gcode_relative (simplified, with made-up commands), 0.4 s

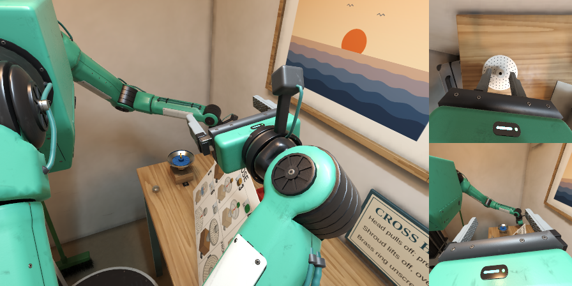R 387 -272 1395, 9 99 -7, 98 -8 17, 110. L 680 203 925, 37 -7 -93, -20 -98 0, 41. Base. Camera 204 -585 1571, 39 74 -55, 90 -43 5

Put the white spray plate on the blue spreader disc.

T1 G91 G1 X0.3 Y0.0 Z-0.1
T2 G91 G1 X-1.6 Y-1.9 Z-29.4
